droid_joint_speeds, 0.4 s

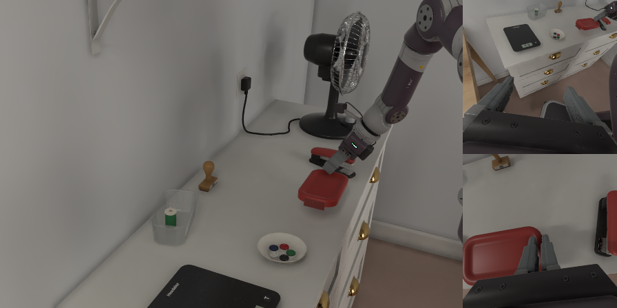R joints 97 38 24 97 89 28 46, 108 -649 87, 42 -35 -83, -71 -71 -6, 11. L joints 3 5 26 134 88 50 16, 324 31 227, 17 -76 -63, -98 -19 -3, 94. Torso joints 723. Camera 818 390 733, -34 -82 -45, -93 36 4

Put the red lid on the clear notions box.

[-0.41, -0.13, -0.20, 0.11, -0.16, -0.10, 0.48, 0.92, 0.00, 0.00, 0.00, 0.00, 0.00, 0.00, 0.00, 0.00, 0.000]
